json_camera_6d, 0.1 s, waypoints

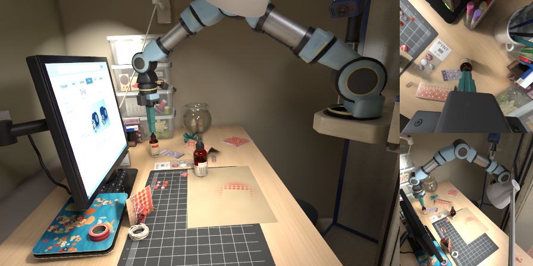R -181 -15 946, 5 95 32, -70 -20 68, 0. Camera 387, -5 -95 -31
{"arm": {"position": [-0.181, -0.015, 0.946], "rotation": [-0.708, 0.258, -0.657, -0.705, -0.199, 0.681], "gripper": 0.000}}

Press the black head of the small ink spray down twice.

{"arm": {"position": [-0.179, -0.019, 0.944], "rotation": [-0.708, 0.261, -0.656, -0.705, -0.198, 0.681], "gripper": 0.000}}
